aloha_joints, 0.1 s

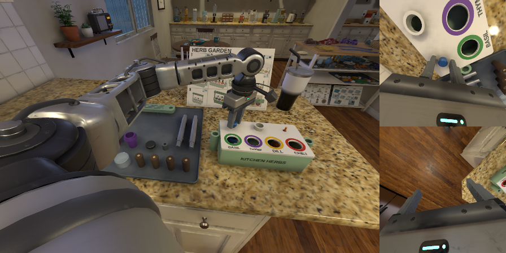R joints 152 56 -126 97 -57 105 -146, 380 -319 340, 0 0 -100, 0 100 0, 110. L joints 81 45 -75 86 83 -98 124, 505 251 107, 0 0 -100, -100 10 -1, 34. Torso joints 470. Base. Head 46 40. Camera 99 61 438, 53 55 -64, 72 -69 0
[1.411, 0.786, -1.312, 1.503, 1.445, -1.702, 2.169, 0.31, 2.656, 0.985, -2.191, 1.690, -0.996, 1.839, -2.540, 1.00, 0.470, 0.000, 0.000, 0.000, 0.804, 0.698]

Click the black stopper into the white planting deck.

[1.431, 0.784, -1.302, 1.503, 1.457, -1.727, 2.171, 0.31, 2.656, 0.987, -2.191, 1.691, -0.996, 1.839, -2.540, 1.00, 0.471, 0.000, 0.000, 0.000, 0.804, 0.698]
